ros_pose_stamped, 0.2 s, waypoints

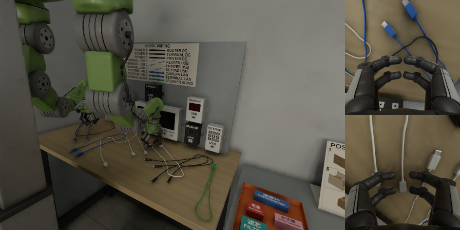R 517 -48 866, 2 5 -100, -90 43 0, 25, tips 18 -21 131, 18 20 130, -18 21 131, -18 -21 130. L 424 397 923, 4 1 -100, -17 99 0, 3, tips 19 9 130, 18 -9 131, -18 -9 131, -18 9 131. Base. Camera -247 -581 1336, 85 46 -28, 49 -87 6
right_pose: {position: {x: 0.5174, y: -0.0478, z: 0.8665}, orientation: {x: -0.535, y: 0.845, z: 0.013, w: 0.021}}
right_gripper: {position: 0.0249}
right_thumb: {thumb_x: 0.0184, thumb_y: -0.0206, thumb_z: 0.1307}
right_index: {index_x: 0.0184, index_y: 0.0203, index_z: 0.1304}
right_middle: {middle_x: -0.0184, middle_y: 0.0210, middle_z: 0.1305}
right_ring: {ring_x: -0.0184, ring_y: -0.0209, ring_z: 0.1305}
left_pose: {position: {x: 0.4239, y: 0.3969, z: 0.9232}, orientation: {x: -0.085, y: 0.996, z: 0.001, w: 0.022}}
left_gripper: {position: 0.0026}
left_thumb: {thumb_x: 0.0186, thumb_y: 0.0092, thumb_z: 0.1305}
left_index: {index_x: 0.0184, index_y: -0.0094, index_z: 0.1307}
left_middle: {middle_x: -0.0184, middle_y: -0.0091, middle_z: 0.1305}
left_ring: {ring_x: -0.0184, ring_y: 0.0091, ring_z: 0.1306}
base: {forward: 0.0000, left: 0.0000, turn_left: 0.000}

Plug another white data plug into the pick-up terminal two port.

right_pose: {position: {x: 0.5168, y: -0.0486, z: 0.8507}, orientation: {x: -0.535, y: 0.844, z: 0.013, w: 0.023}}
right_gripper: {position: 0.0251}
right_index: {index_x: 0.0184, index_y: 0.0206, index_z: 0.1305}
right_middle: {middle_x: -0.0184, middle_y: 0.0214, middle_z: 0.1308}
right_ring: {ring_x: -0.0184, ring_y: -0.0205, ring_z: 0.1306}
left_pose: {position: {x: 0.4238, y: 0.3971, z: 0.9232}, orientation: {x: -0.085, y: 0.996, z: 0.001, w: 0.022}}
left_gripper: {position: 0.0023}
left_thumb: {thumb_x: 0.0186, thumb_y: 0.0092, thumb_z: 0.1306}
left_index: {index_x: 0.0184, index_y: -0.0099, index_z: 0.1311}
left_middle: {middle_x: -0.0184, middle_y: -0.0092, middle_z: 0.1311}
left_ring: {ring_x: -0.0184, ring_y: 0.0093, ring_z: 0.1307}
